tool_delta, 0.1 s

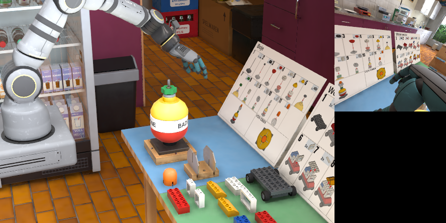R 86 574 1636, 31 90 31, 70 1 -72, 40, tips 12 3 104, 12 76 105, 6 36 63. Base. Camera 805, -1 40 92, 100 1 0

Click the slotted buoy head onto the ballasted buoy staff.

R472468549501511497501t500501500i500500500m500500500 B500500500
